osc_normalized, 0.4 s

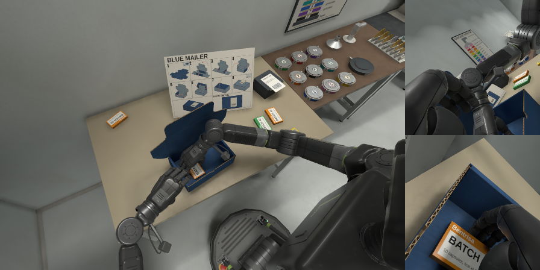R 480 52 19, 0 0 -100, 10 99 0, 54, tips 15 13 125, 21 82 125, 4 81 126, -13 81 122, -27 79 109. L 406 156 190, 20 -65 -73, -7 74 -67, 36, tips 15 -21 124, 21 -72 125, 4 -72 125, -13 -73 121, -28 -75 109. Base. Camera 203 257 885, 38 -34 -86, -65 -76 1

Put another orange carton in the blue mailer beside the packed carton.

[0.000, 0.000, 0.000, 0.000, 0.000, 0.000, -0.46, 0.000, -0.052, 0.000, 0.000, 0.044, 0.000, 0.000, 0.047, 0.000, 0.000, 0.045, 0.000, 0.000, 0.066, -0.006, 0.000, 0.000, 0.000, 0.000, 0.000, 0.000, 0.25, 0.000, 0.000, 0.000, 0.000, 0.000, 0.000, 0.000, 0.000, 0.000, 0.000, 0.000, 0.000, 0.000, 0.000, 0.000, 0.000, 0.000, 0.000]
